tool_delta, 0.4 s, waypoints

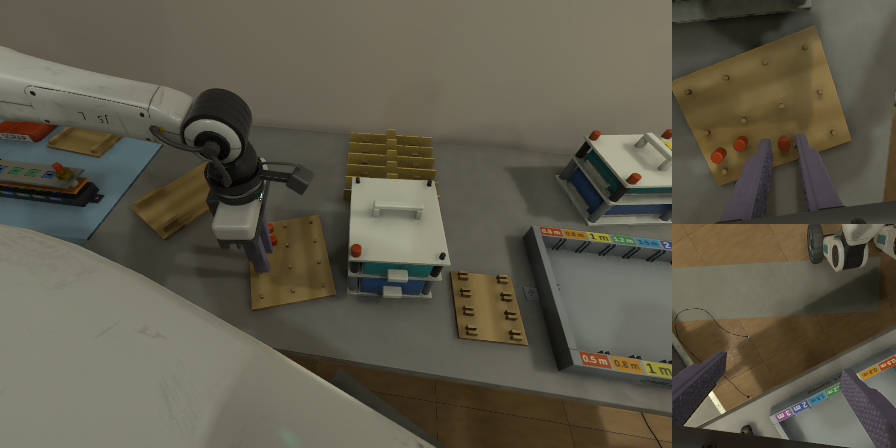R 497 277 -51, 0 100 0, -69 0 72, 128. L -125 456 289, 0 100 0, -1 0 -100, 27. Base. Head 29 52. Camera 495, 0 78 62, 100 0 0

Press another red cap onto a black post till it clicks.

R500500500 L500500510500500500473 B500500500
